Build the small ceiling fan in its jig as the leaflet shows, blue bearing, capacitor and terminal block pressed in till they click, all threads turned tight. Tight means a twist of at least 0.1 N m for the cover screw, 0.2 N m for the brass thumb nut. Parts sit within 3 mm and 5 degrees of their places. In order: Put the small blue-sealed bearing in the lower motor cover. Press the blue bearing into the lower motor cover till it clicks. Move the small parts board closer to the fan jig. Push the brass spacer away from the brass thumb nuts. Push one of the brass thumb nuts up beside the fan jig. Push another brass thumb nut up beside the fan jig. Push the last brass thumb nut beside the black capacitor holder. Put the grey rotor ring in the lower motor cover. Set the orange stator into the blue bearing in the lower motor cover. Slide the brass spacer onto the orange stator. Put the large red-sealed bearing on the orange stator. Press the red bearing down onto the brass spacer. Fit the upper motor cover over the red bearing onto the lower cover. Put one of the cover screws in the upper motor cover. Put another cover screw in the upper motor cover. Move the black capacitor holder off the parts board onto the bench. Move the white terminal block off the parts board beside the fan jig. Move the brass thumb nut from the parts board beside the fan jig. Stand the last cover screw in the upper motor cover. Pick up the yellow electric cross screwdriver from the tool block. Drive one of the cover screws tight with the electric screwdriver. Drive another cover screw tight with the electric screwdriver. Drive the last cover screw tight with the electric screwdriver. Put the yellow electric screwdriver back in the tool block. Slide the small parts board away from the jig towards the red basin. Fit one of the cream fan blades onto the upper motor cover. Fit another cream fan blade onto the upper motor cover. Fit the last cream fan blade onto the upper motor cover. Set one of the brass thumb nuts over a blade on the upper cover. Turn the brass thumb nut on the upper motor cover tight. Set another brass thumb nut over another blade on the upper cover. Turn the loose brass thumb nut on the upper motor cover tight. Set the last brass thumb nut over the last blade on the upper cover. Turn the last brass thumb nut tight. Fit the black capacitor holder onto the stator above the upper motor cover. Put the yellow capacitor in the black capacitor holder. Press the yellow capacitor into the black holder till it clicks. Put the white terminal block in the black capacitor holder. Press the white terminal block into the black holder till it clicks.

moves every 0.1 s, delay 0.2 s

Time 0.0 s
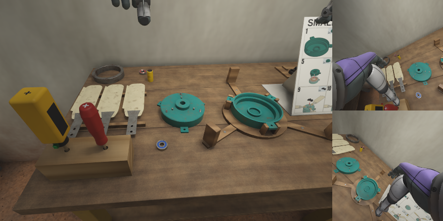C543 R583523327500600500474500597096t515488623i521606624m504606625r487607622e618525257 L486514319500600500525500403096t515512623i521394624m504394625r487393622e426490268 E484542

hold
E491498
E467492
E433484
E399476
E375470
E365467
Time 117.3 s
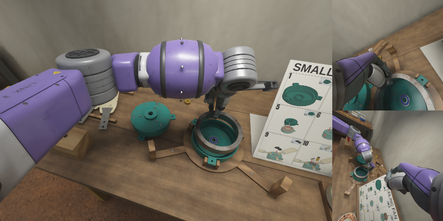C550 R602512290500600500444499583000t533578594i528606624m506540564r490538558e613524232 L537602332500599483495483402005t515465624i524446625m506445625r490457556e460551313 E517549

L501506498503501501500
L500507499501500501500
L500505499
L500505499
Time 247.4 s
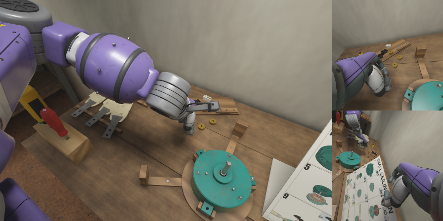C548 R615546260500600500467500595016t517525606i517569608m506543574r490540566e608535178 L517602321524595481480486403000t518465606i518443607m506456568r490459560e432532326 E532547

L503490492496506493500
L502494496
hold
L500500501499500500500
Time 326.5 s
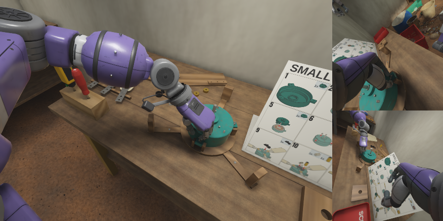C548 R615545260500600500467500595016t517525606i517569608m506544574r490540566e608535178 L521607320513598512418504558007t515469624i516438626m506457574r490460566e428536325 E532547

hold
L498501500i500501499
L496501500
L495501499
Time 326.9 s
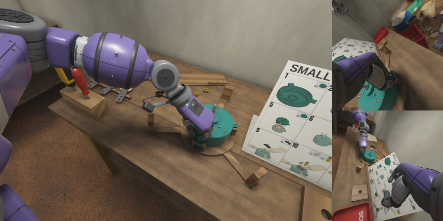C548 R615545260500600500467500595016t517525606i517569608m506544574r490540566e608535178 L521608320513598512418504558007t515469624i515437626m506457574r490460566e428536325 E532547

L496501499
L496501500
L495502500
L495502500
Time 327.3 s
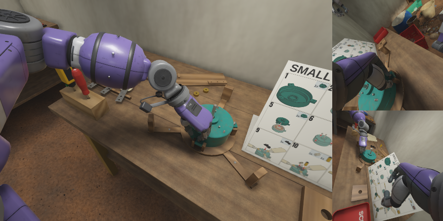C548 R615545260500600500467500595016t517525606i517569608m506544574r490540566e608535178 L520608319514598512418504558007t515469624i515438625m506456574r490460566e426536324 E532547

L495503500i500501500
hold
hold
L499501500
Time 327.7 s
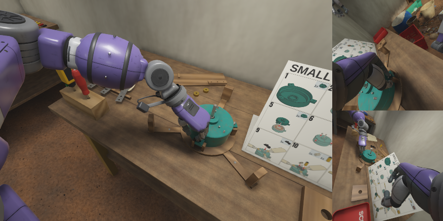C548 R615545260500600500467500595016t517525606i517569608m506544574r490540566e608535178 L518608319514598512418504558007t515469624i515438625m506456574r490460566e425536324 E532547

L500499500
L503497499i499499501
L507495497
L509495496
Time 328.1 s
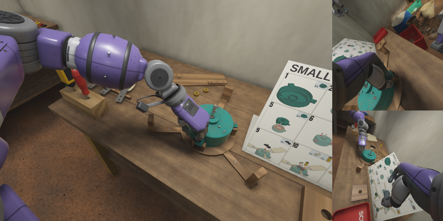C548 R615545260500600500468500595016t517525606i517569608m506544574r490540566e608535178 L518607319513598512418504558007t515469624i515438625m506457574r490460566e424536323 E532547

L509496496i500500499
L505497498
L502499499
hold
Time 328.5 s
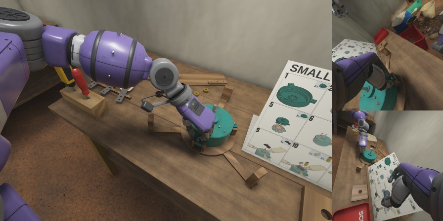C548 R615545260500600500468500595016t517525606i517569608m506544574r490540566e608535178 L521606318513598512418504558007t515469624i515438625m506457574r490460566e427535324 E532547

L500500500
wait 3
Lt501501501i500498501
Lt500510502i499487503
Lt500521503i499478503
Lt500534500i499466499
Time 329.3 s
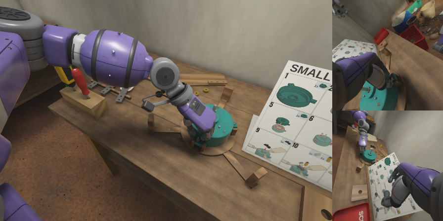C548 R615545260500600500467500595016t517525606i517569608m506544574r490540566e608535178 L521605318513598512418504558009t515470625i515436626m506456574r490460566e427535324 E532547

Lt500533497i500477498
Li501487498
Lt500511497i501490497
hold
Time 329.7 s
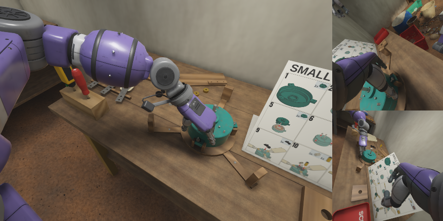C548 R615545260500600500467500595016t517525606i517569608m506544574r490540566e608535178 L521605318513598512418504558061t515505625i514403626m506456574r490460566e427535324 E532547

Li500494498
L499498498500501500500t500491501i500508501
L497492495500503500500t500485501i500515501
L496490493501506501500t500485499i500516496
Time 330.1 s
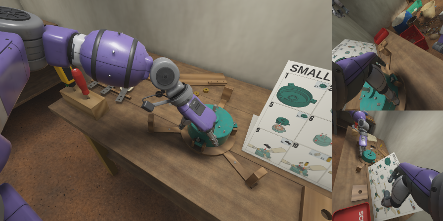C548 R615545260500600500467500595016t517525606i517569608m506544574r490540566e608535178 L521605318513598512418504558071t515512623i515395624m506456574r490460566e427535324 E532547

L496493493502511502500t500489494i500513489e503495501
L497497494503517503500t500489487i501512483e509496503
L498498494504522504500t501490484i501510487e515496505
L497498493504525505500t501490488i501510493
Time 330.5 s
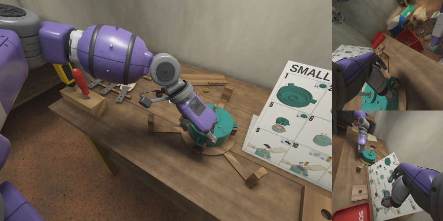C548 R615546260500600500467500595016t517525606i517569608m506544574r490540566e608535178 L520602315513598513426501567042t515493621i515417617m506456574r490460566e427534324 E532547

L497498492505528505500t501488494i501510499
L497497493505528505500t501490498i501512500
L497498493505528505500t501489499i501507500
L496498493505528505500i501505500e522494504
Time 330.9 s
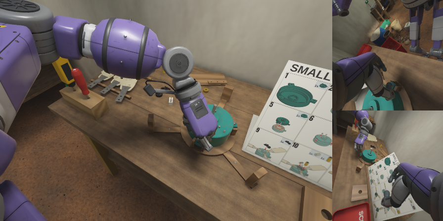C548 R615545260500600500468500595016t517525606i517569608m506544574r490540566e608535178 L518601312512598515456492589021t516479607i517430608m506456574r490460566e433533326 E532547

L497498493505527505500i500503500e523491504
L497498494505528505500i500502499
L498499496505528506500t501495497i502511495m500500498r500500498
L500498498505528505500t500500501i500501500m500500501r500500499
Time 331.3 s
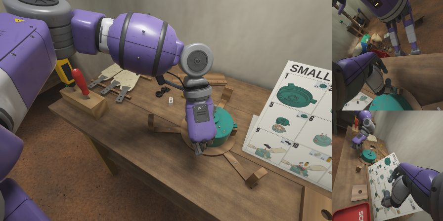C548 R615545260500600500468500595016t517525606i517569608m506544574r490540566e608534178 L517600309512598517495483598008t517470606i518437608m506457574r490460566e442530328 E532547

L500500499504527505500t500497499i500503499m500499500
L500501500504528506500t500501502i499495503m500500501r500500501e525496500
L500501500505527506500
L500500500505527505500t500501501
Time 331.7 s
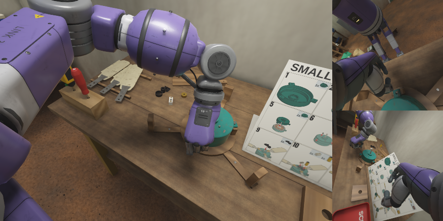C548 R615545260500600500468500595016t517525606i517569608m506544574r490540566e608535178 L516600308513597519536478591004t517467605i518441606m506456574r490460565e452529328 E532547

L500500499505528505500e523492497
L500500500505528505500
L501500502505528506500
L501502503504528507500
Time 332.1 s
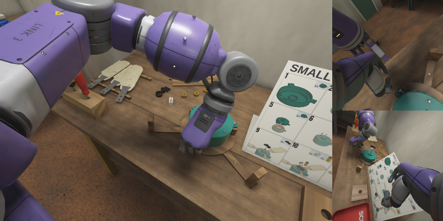C548 R615546260500600500467500595016t517525606i517569608m506544574r490540566e608535178 L517601309514597521570476568006t518468607i518438608m506457574r490460566e462528328 E532547

L504502505505527507500
L504504506505527507500e521495495
L505504507505527507500
L505503507505527508500
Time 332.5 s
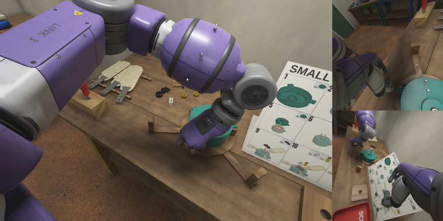C548 R615546260500600500467500595016t517525606i517569608m506544574r490540566e608535178 L518602310513597522592480533006t518468607i518438608m506457574r490460566e470527326 E532547

L505503507506527508500
L504504507506527507500
L504504507505525506500
L503503506504521506500e511494495
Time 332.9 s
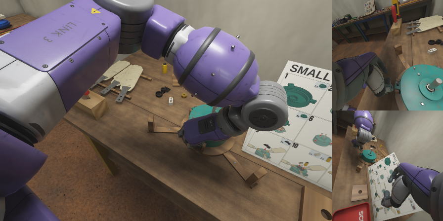C548 R615546260500600500467500595016t517525606i517569608m506544574r490540566e608535178 L519603313512596524599490493006t518468607i518438608m506457574r490460566e478525323 E532547

L503504505503518505500
L503506505503513503500
L503512505502507502500
L503512504501503501500
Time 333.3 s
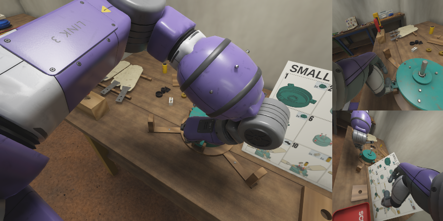C548 R615546260500600500467500595016t517525606i517569608m506544574r490540566e608535178 L521605316512596526593498464006t518468607i518438608m506457574r490460566e483524321 E532547

L501508502
hold
hold
hold
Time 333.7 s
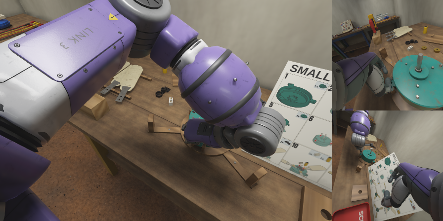C548 R615546260500600500467500595016t517525606i517569608m506544574r490540566e608535178 L522608317512596527592500460006t518468607i518438608m506457574r490460566e484526321 E532547

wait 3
L501505500500499500500
L501511500500498500500
L501512501500498500500
L501510501
L501508501500499500500
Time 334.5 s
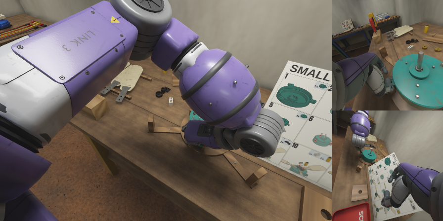C548 R615546260500600500468500595016t517525606i517569608m506544574r490540566e608535178 L522610317511596527592500461006t518468607i518438608m506457574r490460566e485528321 E532547

L500507501
hold
L500501500
hold
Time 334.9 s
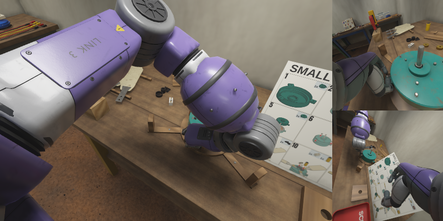C548 R615546260500600500468500595016t517525606i517569608m506544574r490540566e608535178 L522614318511596527593500463006t518468607i518438608m506457574r490460566e486530320 E532547

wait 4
L500501500
L499502500t500497500i500503500
Lt500495500i501505500
Li501505500
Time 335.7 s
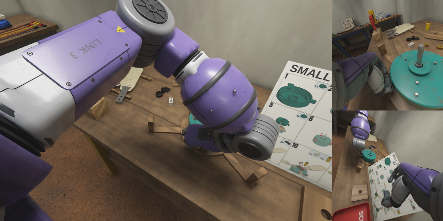C548 R615546260500600500467500595016t517525606i517569608m506544574r490540566e608535178 L522615318511596527593500463006t518468607i518438608m506457574r490460566e486530320 E532547

Li501505500
Lt500501499i500502499
Lt500499498i500503497m500500497r500500498
Lr500500497
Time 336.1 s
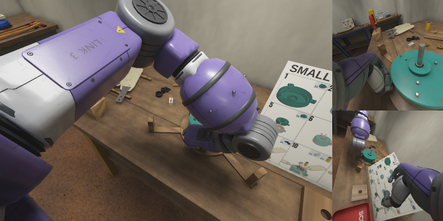C548 R615546260500600500467500595016t517525606i517569608m506544574r490540566e608535178 L522615318511596527593500463000t518464607i519443609m506457574r490460566e486531321 E532547

Lt500497499i500503499m500500497
Li500501500m500500497r500500497
Lm500500497r500500497
Lr500499498
